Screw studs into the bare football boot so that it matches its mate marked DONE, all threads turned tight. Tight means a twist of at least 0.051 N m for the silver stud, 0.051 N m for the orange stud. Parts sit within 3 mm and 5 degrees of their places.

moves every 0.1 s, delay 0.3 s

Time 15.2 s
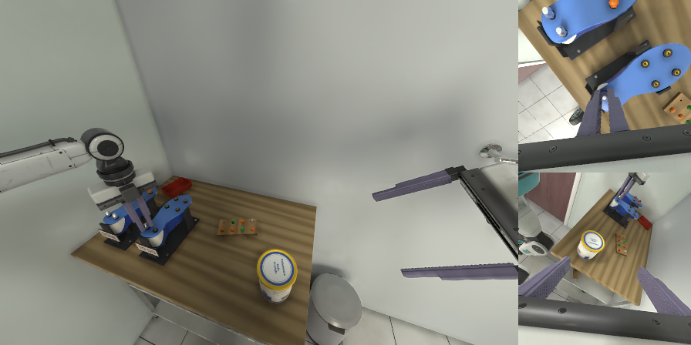C533 R560568304426562526502464593128e625572229 L415607338500600500575500566012e373540276

L500501500500531500500
L500501500500510500500
hold
L500501500500500500500
hold
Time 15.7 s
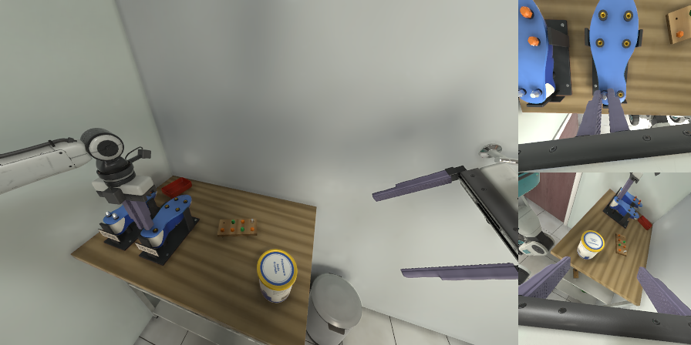C533 R560568304426562526502464593128e625572229 L415607338500600500599500483012e373541276

L500501500500500500510
L500501500500499500508
hold
hold
L500500500500497500500e500496501
Re499501501 L500500500500481500500
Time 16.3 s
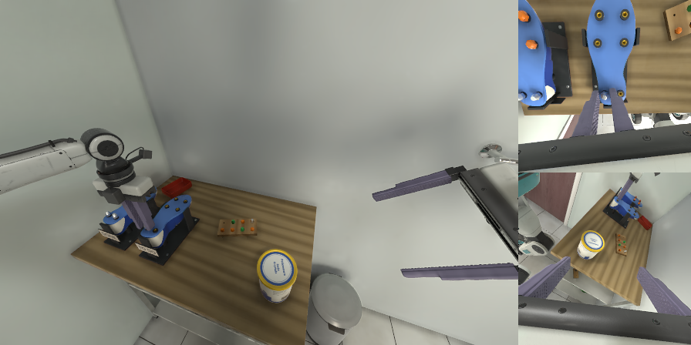C533 R560568304426562526502464593128e625572229 L415607338500600500598500481022e373541276

L500499501500462500500
L500499501500451500500
L500499500500445500500e500497500
L500500499500443500500
L500500500500442500500
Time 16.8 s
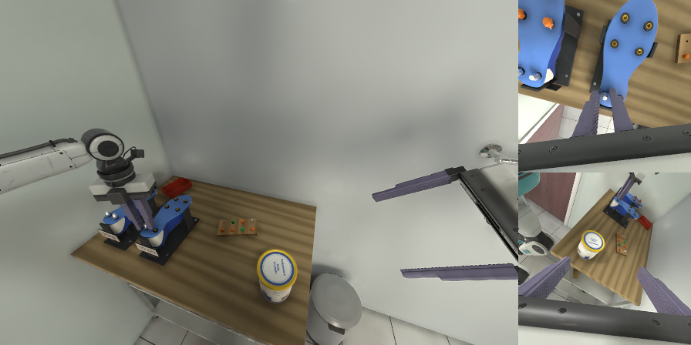C533 R560568304426562526502464593128e625572229 L415607338500600500598500521020e373541276

L500500500500442500500
L500500500500443500500
L500500500500443500500
Re501500500 L500500500500442500500e501497501
L500500500500442500500
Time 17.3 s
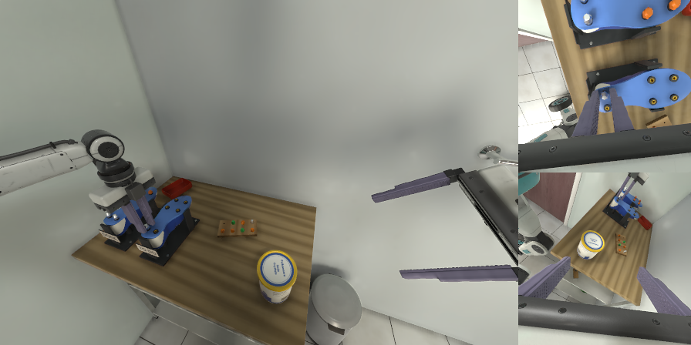C533 R560569304426562526502464593128e625572229 L415608338500600500526500597020e373541276

L500499500500442500500
L500500500499442500500
L500500500500443500500
L500500500500443500500
L500500500500442500500
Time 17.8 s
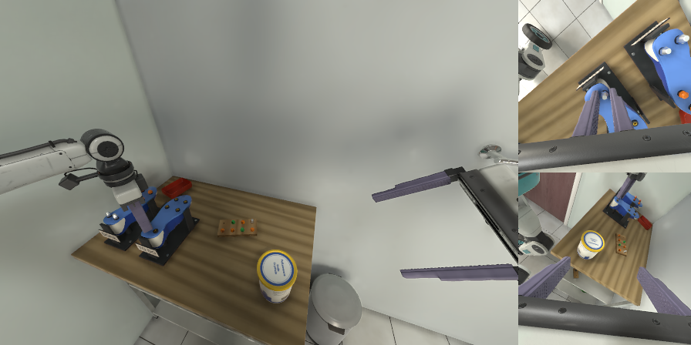C533 R560569304426562526502464593128e625572229 L415607338500600500425500566020e373540276

Re501500500 L500500500500442500500e500497500
L500500500500443500500
L500500500500443500500
L500501500500442500500
L500500500500442500500
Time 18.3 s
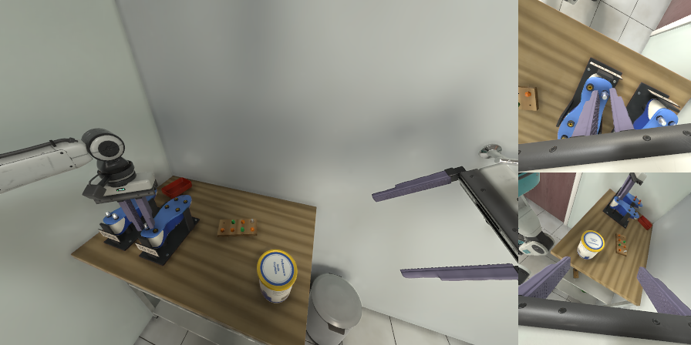C533 R560568304426562526502464593128e625571229 L415607338500600500408500462020e373540276

L500500500500442500500
L500500500500442500500
L500500500501447500500e498498499
Re498502502 L500500500501467500500
hold
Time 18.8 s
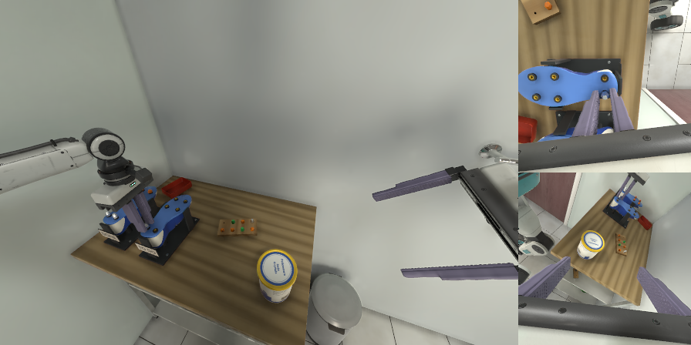C533 R560568304426562526502464593128e625571229 L415607338500600499493499400020e373540276

hold
hold
L500500500500500500489
hold
hold
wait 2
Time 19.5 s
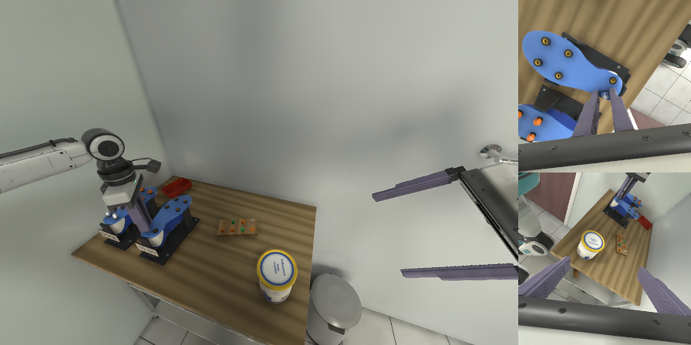C533 R560568304426562526502464593128e625572229 L415607338500600500533500406020e373540276

hold
L500500500500503500497
L500500500500519500497
L500500500500538500497
L500500500500550500497
L500500500500555500505
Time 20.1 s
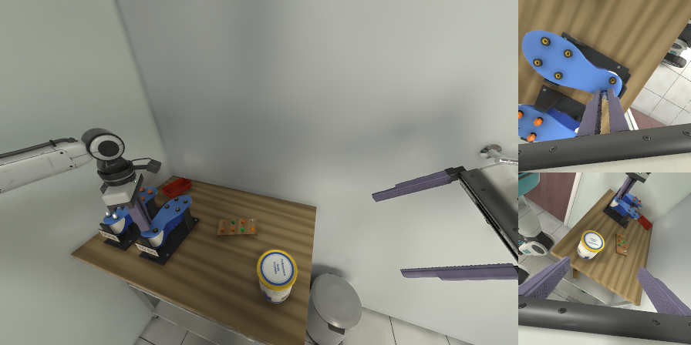C533 R560568304426562526502464593128e625572229 L415607338500600500531500405012e373540276

Re500501500 L500500500500557500500e500497500
L500500500500557500500
L500500500499557500500
L501500500499558500500
L501500500500558500500
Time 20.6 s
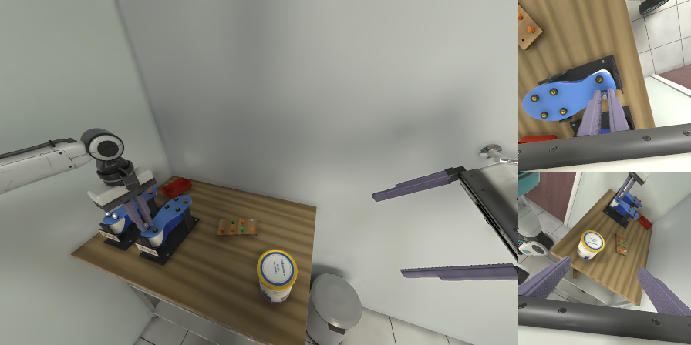C533 R560568304426562526502464593128e625572229 L415607338500600500443500418012e373540276

L500500500500558500500
L500500500500558500500
L500500500500557500500e499497500
L500500500500557500500
L500500500500558500500
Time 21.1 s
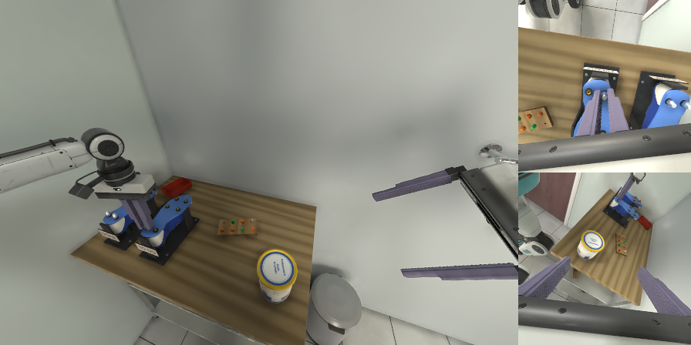C533 R560568304426562526502464593128e625572229 L415607338500600500401500515012e373540276

L500500500500558500500
L500500500500558500500
L500500500500558500500
L500500500500557500500
Re501500500 L500500500500557500500e500497499
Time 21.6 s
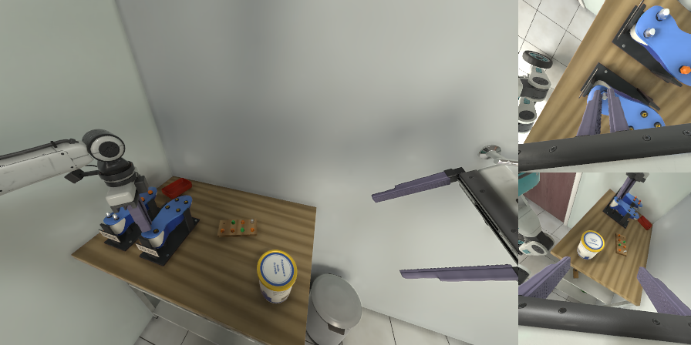C533 R560569304426562526502464593128e625572229 L415607338500600500469500595012e373541276

L500500500500558500500
L500500500500558500500
L500500500500558500500
L500500500500557500500
L500500500500553500500
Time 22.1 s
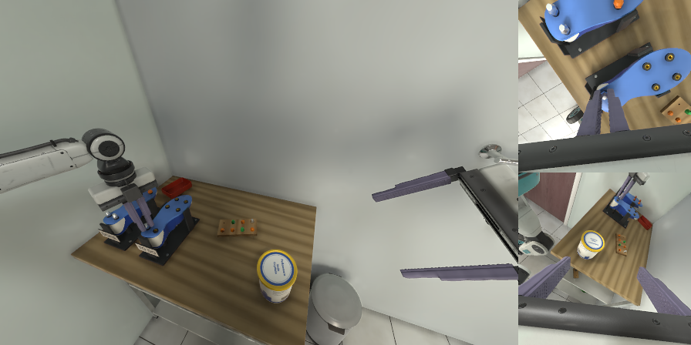C533 R560568304426562526502464593128e625572229 L415607338500600500572500570012e373540276

L499500500500533500500
L499500500500511500500
L500500500
L500500500500500500500
hold
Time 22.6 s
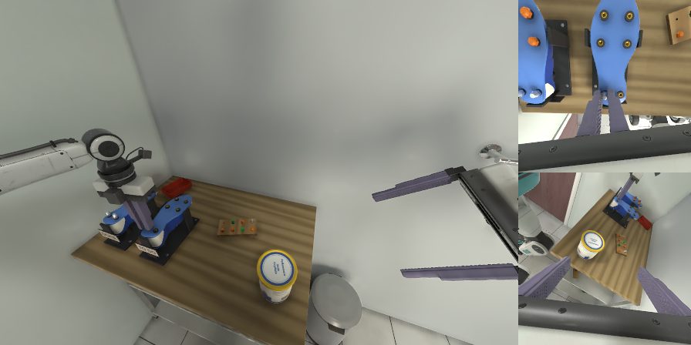C533 R560568304426562526502464593128e625572229 L415607338500600500599500483012e373541276

L500500500500500500510
L500500500500500500508
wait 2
L500500500500497500500
L500500500500481500500
Re500501500 L500500500500462500500e500497500
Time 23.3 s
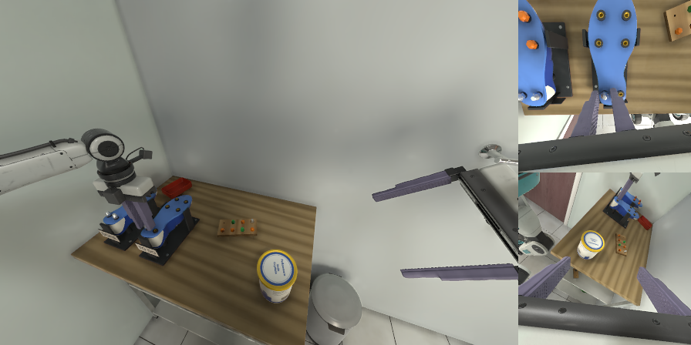C533 R560568304426562526502464593128e625572229 L415607338500600500598500481022e373541276

L500500500500451500500
L500499500500445500500
L500500500500443500500
L500500500500442500500
L500500500500442500500
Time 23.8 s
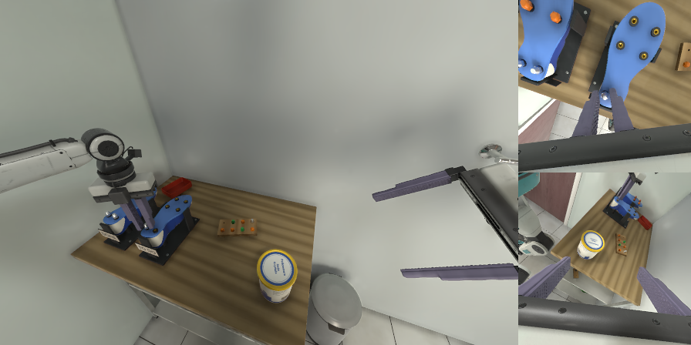C533 R560568304426562526502464593128e625572229 L415607338500600500595500531020e373540276

L500500500500443500500e500498501
L500500500500443500500
L500500500500442500500
L500501500500442500500
L500500500500442500500
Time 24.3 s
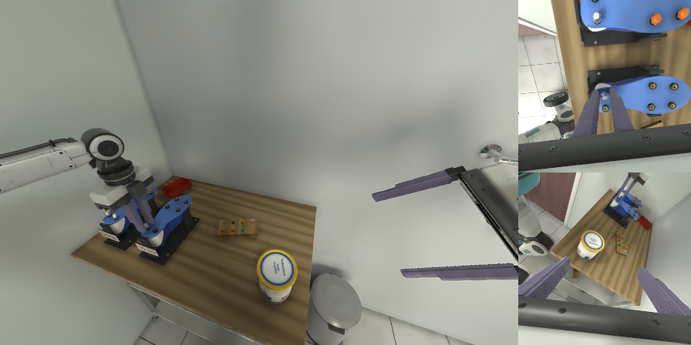C533 R560568304426562526502464593128e625572229 L415607338500600500515500599020e373541276

L500500500500442500500
Re501500500 L500500500500443500500e500497500
L500500500500443500500
L500499500500442500500
L500500499500442500500
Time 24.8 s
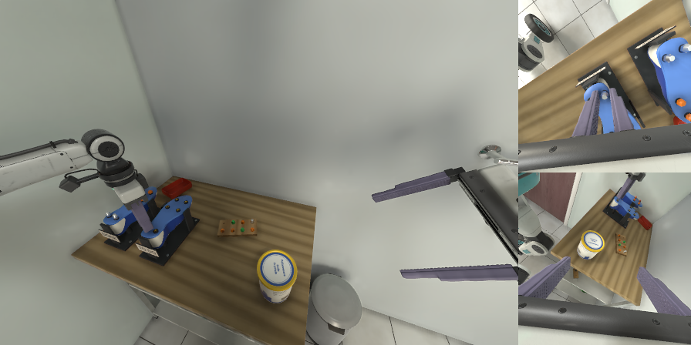C533 R560569304426562526502464593128e625572229 L415607338500600500418500557020e373541276

L500500500500443500500
L500500500500443500500
L500500500500442499500e499498500
L500500500500442499500
L500500500500442500500
